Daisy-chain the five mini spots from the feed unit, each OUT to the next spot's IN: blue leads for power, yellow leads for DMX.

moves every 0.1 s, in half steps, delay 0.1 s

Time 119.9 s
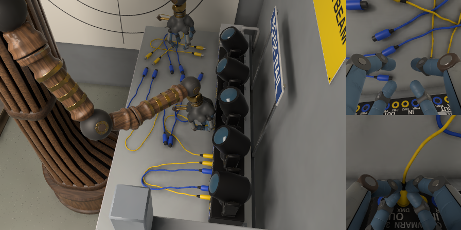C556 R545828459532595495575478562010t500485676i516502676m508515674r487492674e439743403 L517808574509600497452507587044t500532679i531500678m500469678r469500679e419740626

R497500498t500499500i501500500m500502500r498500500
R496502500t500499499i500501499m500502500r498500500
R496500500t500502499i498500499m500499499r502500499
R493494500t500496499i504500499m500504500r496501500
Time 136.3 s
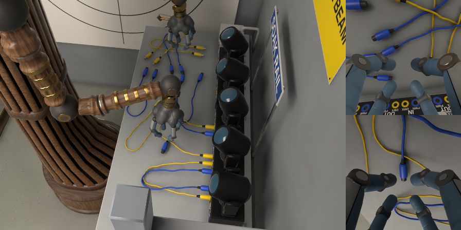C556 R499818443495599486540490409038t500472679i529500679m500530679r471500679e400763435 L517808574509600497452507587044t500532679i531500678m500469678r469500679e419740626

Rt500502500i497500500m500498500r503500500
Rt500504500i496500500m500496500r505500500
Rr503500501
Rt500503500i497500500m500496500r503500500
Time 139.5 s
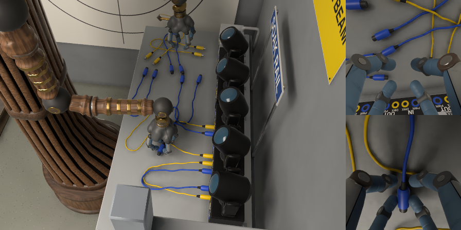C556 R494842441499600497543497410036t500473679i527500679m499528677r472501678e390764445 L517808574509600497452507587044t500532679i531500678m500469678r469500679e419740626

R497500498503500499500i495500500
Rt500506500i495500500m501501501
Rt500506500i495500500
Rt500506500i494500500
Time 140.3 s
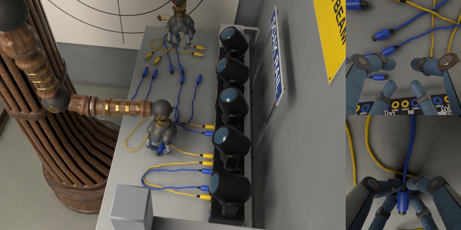C556 R494842441500600499543499410028t500484680i519501680m500531679r469500679e390764446 L517808574509600497452507587044t500532679i531500678m500469678r469500679e419740626

Rt500511494i483499490m500484493r515500493
Ri484498491r513500494
hold
R498488499
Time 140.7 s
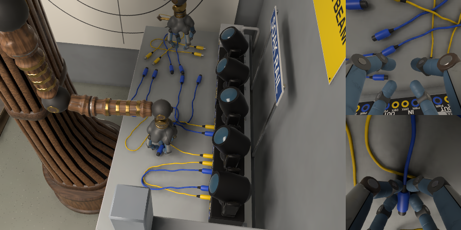C556 R494843441500600499543499410020t500486678i517503679m501526677r475499677e390764446 L517808574509600497452507587044t500532679i531500678m500469678r469500679e419740626

R499476497500498500500
R502460497500492500500
R510448494499480502500
R523446493498460503500
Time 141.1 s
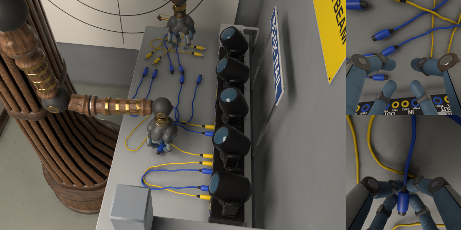C556 R494837440500600499546499411020t500486678i517503679m501526677r476498676e390764446 L517808574509600497452507587044t500532679i531500678m500469678r469500679e419740626

R536448491498442503500
R542450488497432505500
R545454487495428509500e572486417
R545462487494426510500
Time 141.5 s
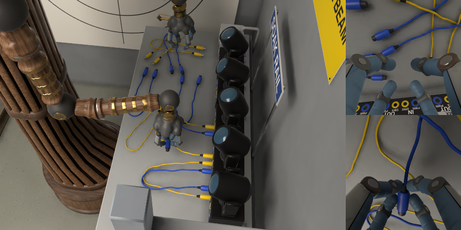C556 R502826439498600496577499436020t500486678i517503679m501526677r476498676e399763436 L517808574509600497452507587044t500532679i531500678m500469678r469500679e419740626

R544472484494426510500
R544482489491426511500
R544490489488426512500
R544500489485426510500e566466451
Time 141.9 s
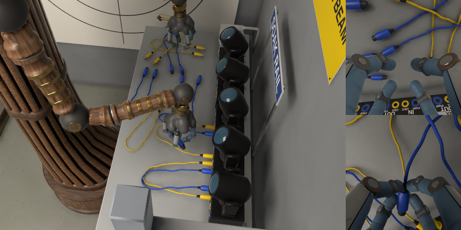C556 R512820436494599487599504489020t500486678i517503679m501526677r476498676e415758420 L517808574509600497452507587044t500532679i531500678m500469678r469500679e419740626

R544510489482428508500e560468459
R539524489481432505500e550472471
R537532492484440504500
R535532493487458502500
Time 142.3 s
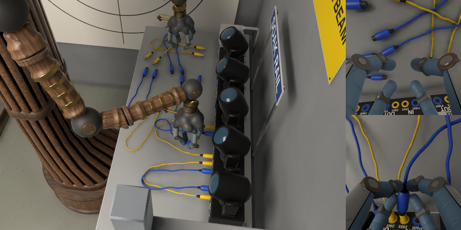C556 R523822433499596471590514542020t500486678i517503679m501526677r476498676e428752411 L517808574509600497452507587044t500532679i531500678m500469678r469500679e419740626

R530530492491474499500
R522522494
R514512497
hold
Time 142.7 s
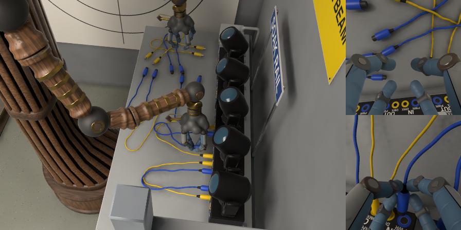C556 R530829432504593464578519559020t500487678i517503679m501526677r476498676e434748410 L517808574509600497452507587044t500532679i531500678m500469678r469500679e419740626

hold
hold
R507500497500498500500
R515502498498496499500
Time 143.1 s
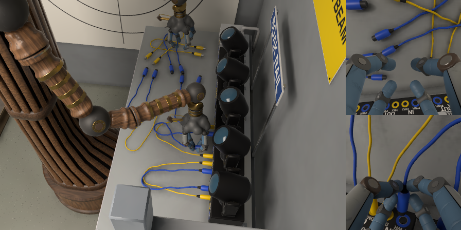C556 R531830432505593465578518559020t500487678i517503679m501526677r476498676e435748411 L517808574509600497452507587044t500532679i531500678m500469678r469500679e419740626

R518500497499496497500
R514500497
R512500496500498500500
R508498498
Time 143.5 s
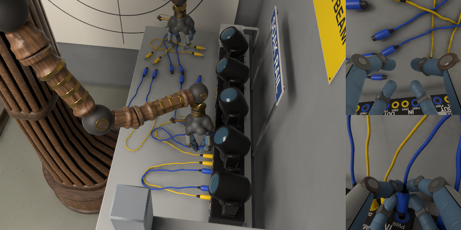C556 R535830431506593464577518561020t500487678i517503679m501526677r476498676e438746411 L517808574509600497452507587044t500532679i531500678m500469678r469500679e419740626

R508496498
R509498496
R508498495
R504498498
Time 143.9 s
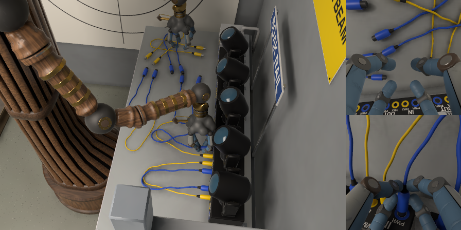C556 R537830431506593464577519561019t500486678i517503679m501526677r476498676e441745411 L517808574509600497452507587044t500532679i531500678m500469678r469500679e419740626

R504498498
hold
hold
R499498497500496488500t500513493i480498488m498484492r513503493
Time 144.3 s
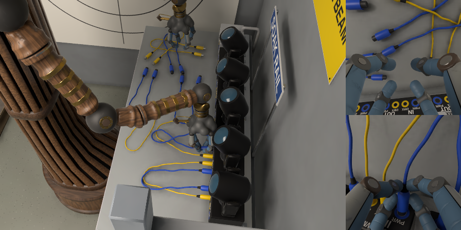C556 R538830431506593464577519561019t500486678i517502679m502525677r477497676e441744411 L517808574509600497452507587044t500532679i531500678m500469678r469500679e419740626

R498500496498492480500t500522485i466498476m498470482r527503483
R498498496497492477500t500531477i455498463m498459470r538503472
R499496497498492476500t500531477i455497463m498459470
R502494497498492476500e457518491
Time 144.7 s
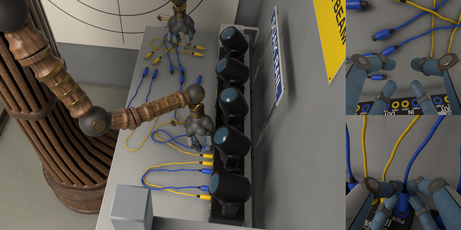C556 R538830431518591464576511565015t500488677i514505677m504522676r483494673e433749410 L517808574509600497452507587044t500532679i531500678m500469678r469500679e419740626

R505490496496492479500r529508477
R510488494498496487500
R516486493500500493500
R517488491
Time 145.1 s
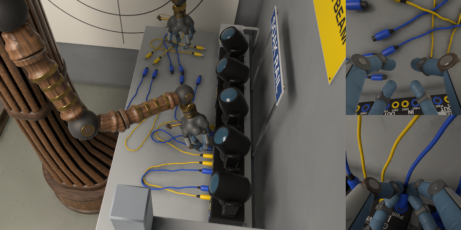C556 R538830432531588464573502568012t500489677i512508676m505520675r488491671e425752409 L517808574509600497452507587044t500532679i531500678m500469678r469500679e419740626

R521486492
R527486490
R529486490
R533488487
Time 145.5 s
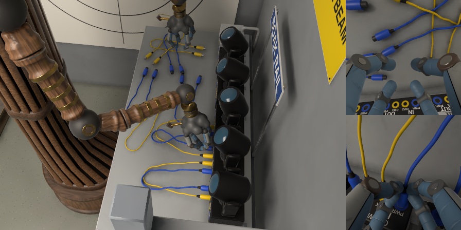C556 R539829432530588464573503568012t500488677i513507676m505519675r488490671e427751409 L517808574509600497452507587044t500532679i531500678m500469678r469500679e419740626

R537490485
hold
hold
R525492485
